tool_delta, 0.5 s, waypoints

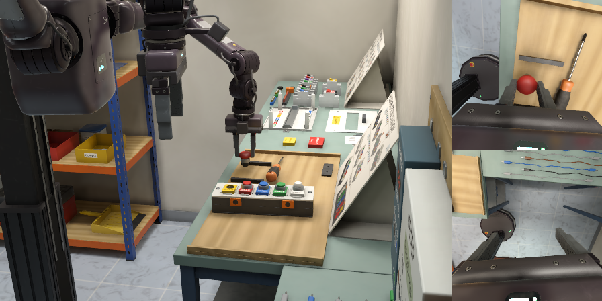R -101 284 903, 0 100 0, -7 0 -100, 110. L 34 645 1678, 0 100 0, 98 0 -18, 38. Base. Camera 711, -1 35 94, 100 4 0

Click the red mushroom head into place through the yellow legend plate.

R500501500500500500500 L319497438500499500490 B500500500
